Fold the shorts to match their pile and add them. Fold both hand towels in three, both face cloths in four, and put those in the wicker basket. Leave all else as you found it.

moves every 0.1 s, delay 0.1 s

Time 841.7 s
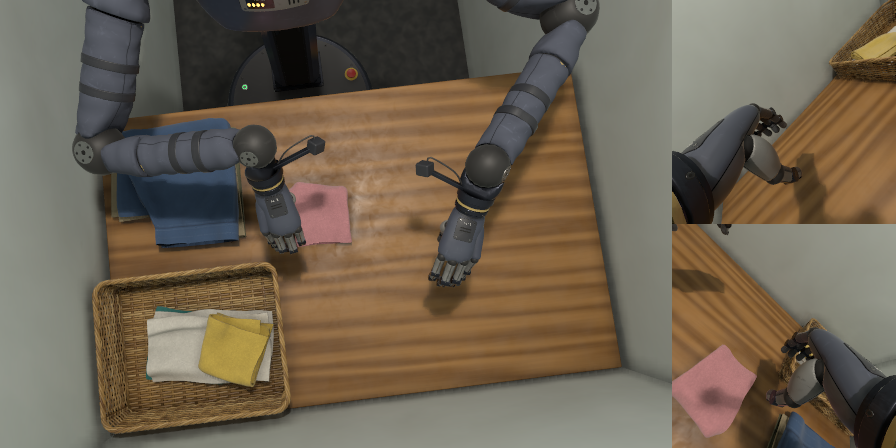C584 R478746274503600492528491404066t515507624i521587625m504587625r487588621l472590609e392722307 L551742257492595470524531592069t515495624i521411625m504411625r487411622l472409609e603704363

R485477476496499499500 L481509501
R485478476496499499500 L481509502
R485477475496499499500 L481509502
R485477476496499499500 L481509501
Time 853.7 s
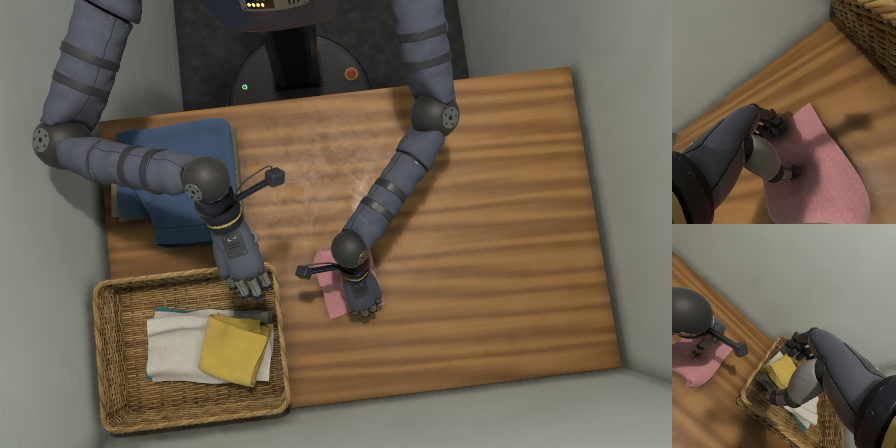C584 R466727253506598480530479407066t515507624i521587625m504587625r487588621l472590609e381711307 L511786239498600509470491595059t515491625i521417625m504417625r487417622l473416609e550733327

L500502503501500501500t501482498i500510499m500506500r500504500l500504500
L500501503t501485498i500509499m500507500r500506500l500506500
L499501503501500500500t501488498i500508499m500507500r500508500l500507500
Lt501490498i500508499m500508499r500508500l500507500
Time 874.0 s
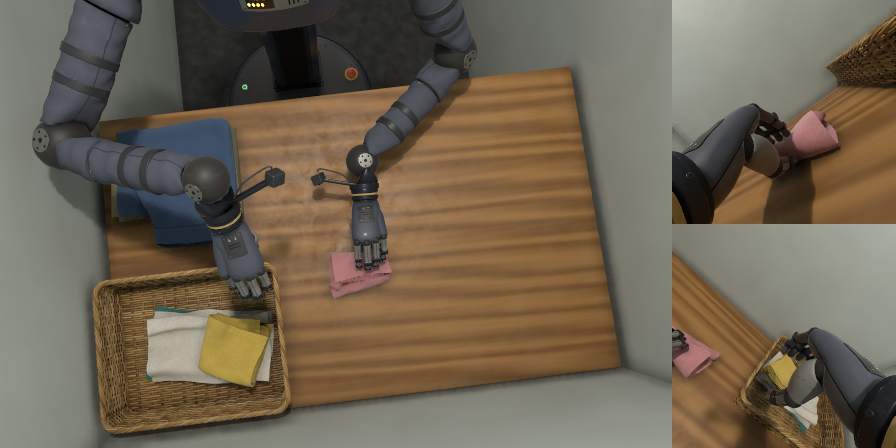C584 R466727253506598480530479407066t515507624i521587625m504587625r487588621l472590609e381711307 L516783259505574433495567574032t515477625i521430626m504430625r487431622l472429609e566757370

L500500502i500497500m500497500r500497500l500496500
L499500502t500503500i500496500m500496500r500496500l500496500
L500501503501500500500
L500501503i500499500
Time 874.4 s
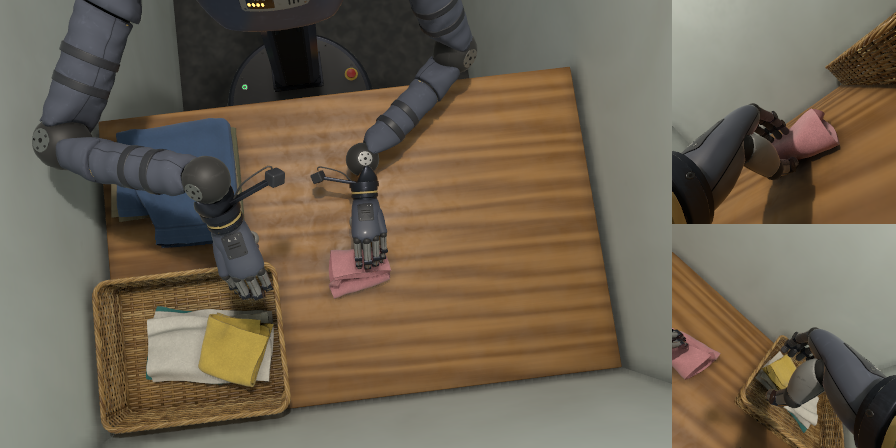C584 R466727253506598480530479407066t515507624i521587625m504587625r487588621l472590609e381711307 L516783260505574433495567574040t515481625i521426626m504426625r487426622l472423609e566757370

L500500502
hold
L500500501
hold
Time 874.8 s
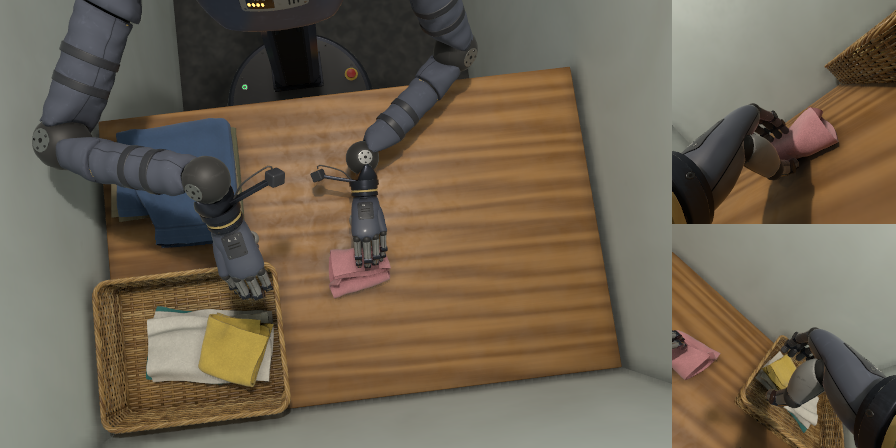C584 R466727253506598480530479407066t515507624i521587625m504587625r487588621l472590609e381711307 L516783261505574433495567574042t515482625i521425626m504425625r487424622l472423609e567757371

hold
hold
L499499503
L499499508
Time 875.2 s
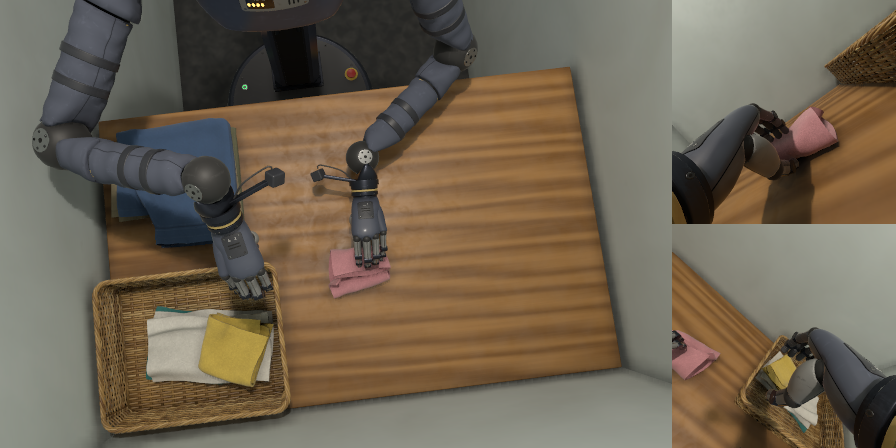C584 R466727253506598480530479407066t515507624i521587625m504587625r487588621l472590609e381711307 L516783261505574433495567574042t515482625i521425626m504425625r487424622l472423609e567757371

L499499513
L499499516501500500500
L498499518e506499509
L498499518501500500500
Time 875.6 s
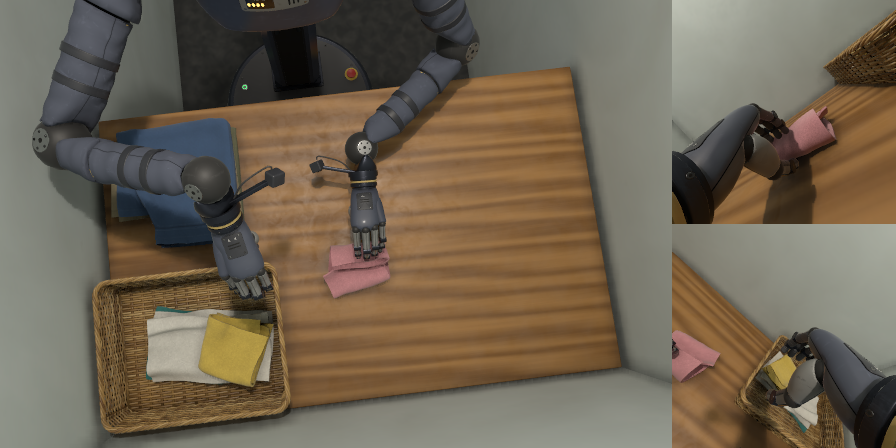C584 R466727253506598480530479407066t515507624i521587625m504587625r487588621l472590609e381711307 L515782267505575434495566575042t515482625i521425626m504425625r487424622l472423609e568757375

L499498517501500500500
L500496517502500500500
L501492515504500500500
L501488512504501500500
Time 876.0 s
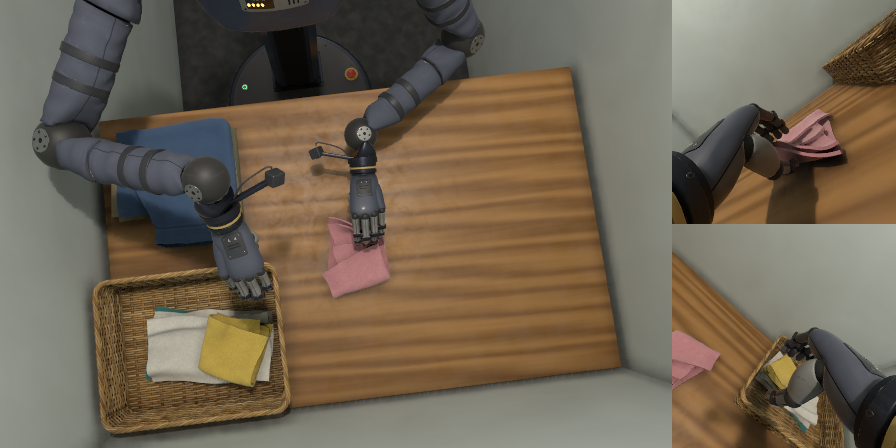C584 R466727253506598480530479407066t515507624i521587625m504587625r487588621l472590609e381711307 L515781274505576436495564576042t515482625i521425626m504425625r487424622l472423609e571757379

L502485508504501500500
L502484506504501500500
L501486504503501500500
L501490502502500500500
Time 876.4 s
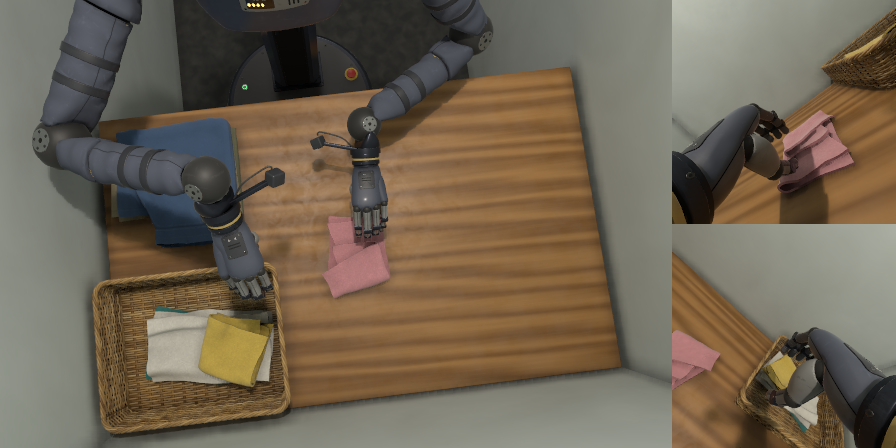C584 R466727253506598480530479407066t515507624i521587625m504587625r487588621l472590609e381711307 L515775278504580440496560580042t515482625i521425626m504425625r487424622l472423609e574754379

L501494501e504496496
hold
hold
hold
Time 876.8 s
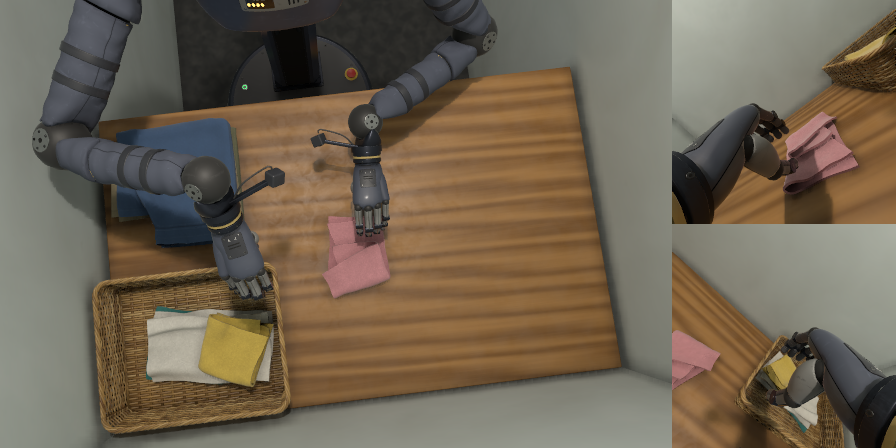C584 R466727253506598480530479407066t515507624i521587625m504587625r487588621l472590609e381711307 L516773278504581441496559581042t515482625i521425626m504425625r487424622l472423609e576753378

L500501495503499501500t500495499i500502499m500501499r500502500l500501500
L500503489506498501500t501490498i500505499m500502499
L500504482509497501500t500495500i500502500m500501500
L500506478511496501500t501492499i500504500m500502500
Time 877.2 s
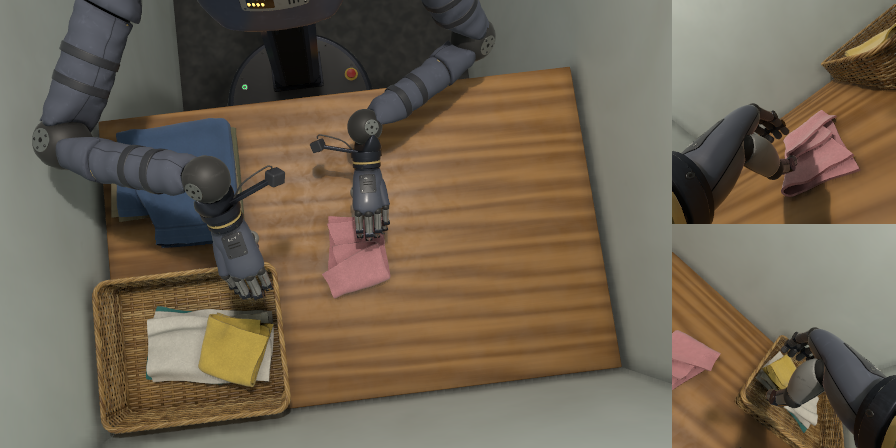C584 R466727253506598480530479407066t515507624i521587625m504587625r487588621l472590609e381711307 L516774275504584446493554584034t515476624i521428625m504426625r487426622l472423609e575753375

L500506478513496501500t500505501i500499501m500500501
L501507480514496502500i500499500
L501507484515495502500
L500508489514495502500
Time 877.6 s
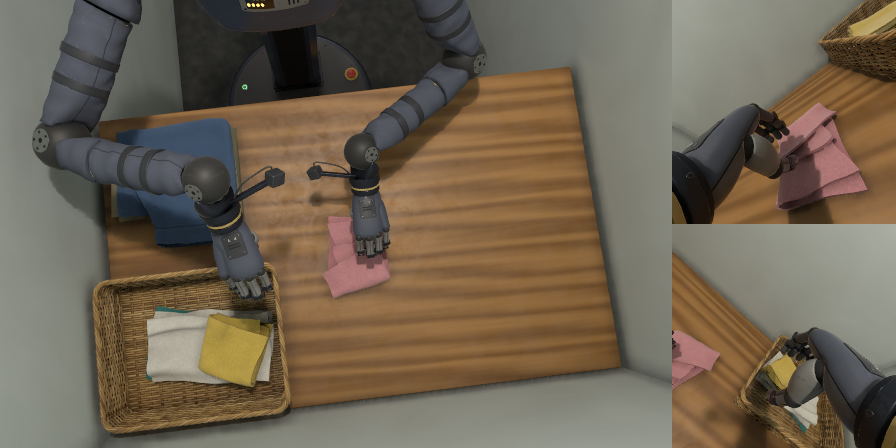C584 R466727253506598480530479407066t515507624i521587625m504587625r487588621l472590609e381711307 L516778267505593464487536592036t515478624i521427625m504426626r487426622l472424609e570752364

L500510494511497501500
L500512497507499501500e497497491
L500513499505500501500
L501513499505500501500
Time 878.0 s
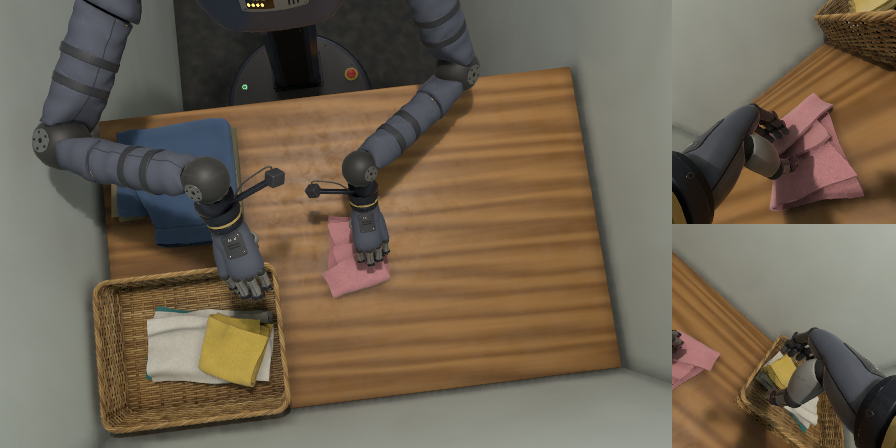C584 R466727253506598480530479407066t515507624i521587625m504587625r487588621l472590609e381711307 L516782265504598478483522596038t515479624i521427625m504426626r487426622l472424609e566752357

L500511500504500501500
L500507499503500500500
L500504500
hold
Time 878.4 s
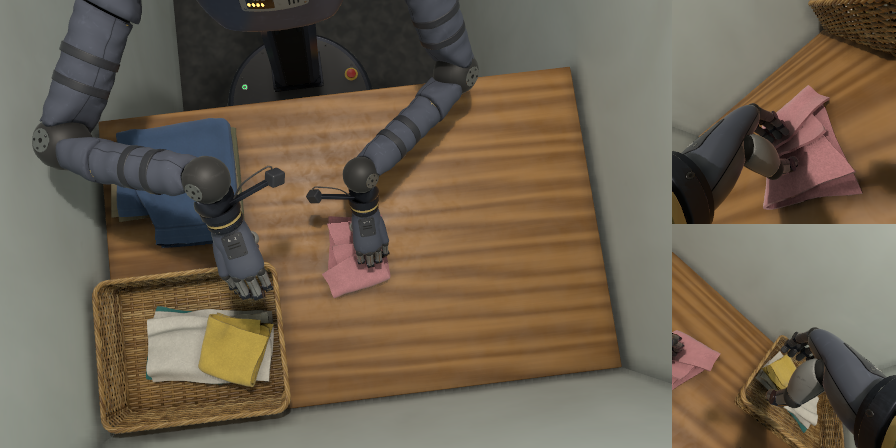C584 R466727253506598480530479407066t515507624i521587625m504587625r487588621l472590609e381711307 L516786265503599484483516597038t515479624i521427625m504426626r487426622l472424609e565751356

hold
L500501499t500504500i500496501m500497500r500496500l500497500
Lt500505500i500495501m500496500
L501501498t500508500i500492500m500493500r500494500l500495500
L501501497501500501500m500495500r500498500l500498500
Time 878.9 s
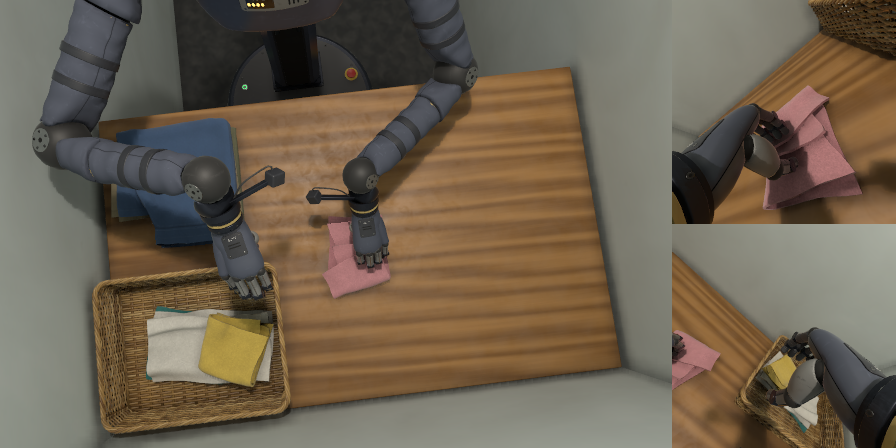C584 R466727253506598480530479407066t515507624i521587625m504587625r487588621l472590609e381711307 L516786265503599484483516597041t515481624i521425626m504425625r487424622l472421609e565751356

L501501496t500511499i500491499m500492499r500495500l500495500
L501501496502500500500r500497500l500497500
L501501497t500513499i500491499m500491499r500494500l501494500
L500501497501500500500t500512500i500493500m500492500r500495500l501495500
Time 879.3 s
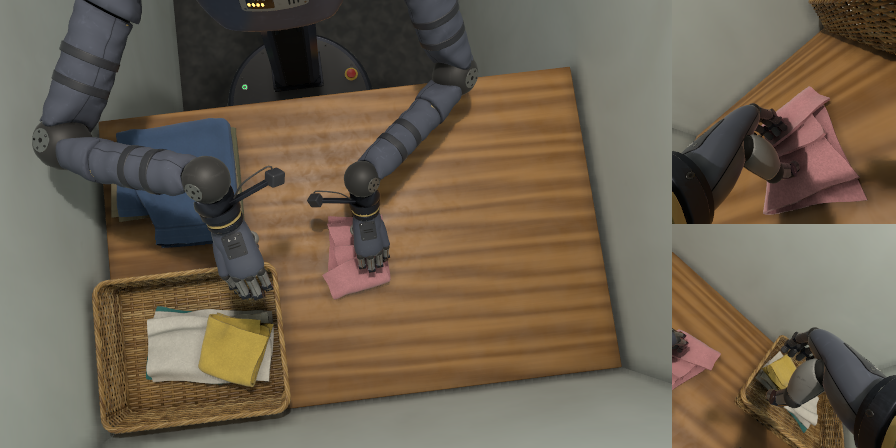C584 R466727253506598480530479407066t515507624i521587625m504587625r487588621l472590609e381711307 L517787263503599486483514597056t515487624i521416625m504417625r487419622l472417609e565751355

L500501497501500501500t500512500i500493500m500492500r500494500l500495500
L500501497t500512500i500493500m500491500r500494500l500496499
L501501498501500500500t500511499i500499500l500497499
L501500498501500500500t500511499i500499500m500493500r500495500l500496498
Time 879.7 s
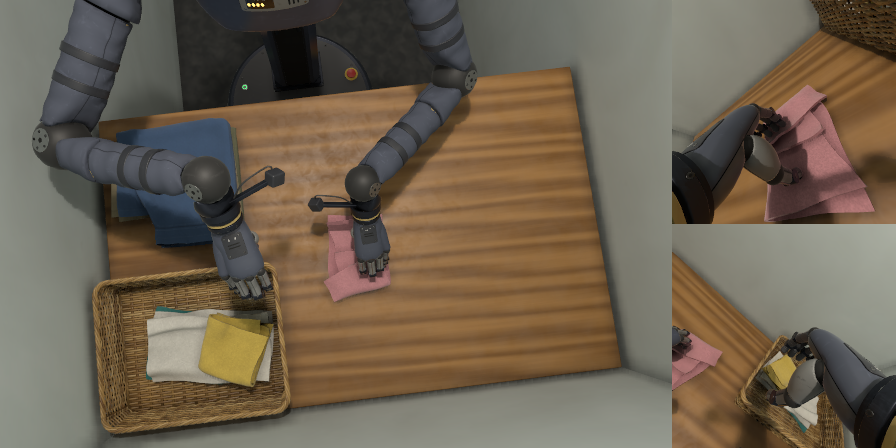C584 R466727253506598480530479407066t515507624i521587625m504587625r487588621l472590609e381711307 L517787262502599487482513598074t515497624i521408625m504408624r487412622l472410609e564750353

L501501497501500500500
L501501497501500500500t500509499i500497500m500495500r500495500l499493497
L501500497501500500500t500506500i500496501m500497501
L501501497t500507499i500494500m500496500r500495500l499493497
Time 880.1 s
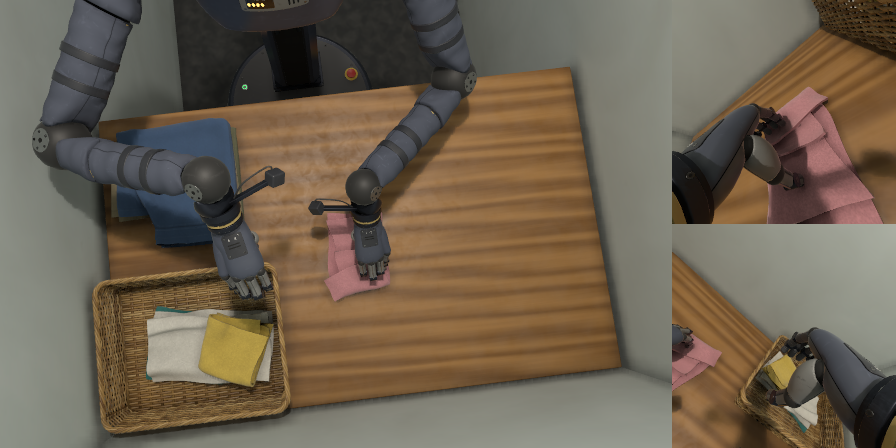C584 R466727253506598480530479407066t515507624i521587625m504587625r487588621l472590609e381711307 L517787261502599489482511598086t515505623i521407625m504402624r487407622l473409609e564750352

L500501497501500500500i500495500m500497501r500496500
L500500497t500505499i500493499m500496500r500494500l499493497
L501500497r500496500
L501500497t501504499i500493499m500495500r500495500l500493497
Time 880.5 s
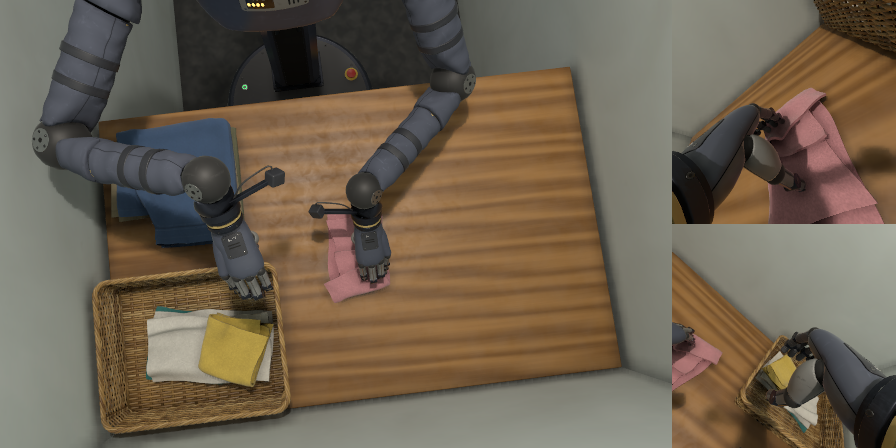C584 R466727253506598480530479407066t515507624i521587625m504587625r487588621l472590609e381711307 L517787259502600491482509598096t515511623i521400625m504398625r487402622l473405607e563749351

L501500497t501502499r500495500l500496498
L500500496501500500500t501503499i500496499m500495500r500493499l500496498
L500500496t500501499i500501500m500496500r500494499
L501501497i500501501m500496500r500494499l500497498
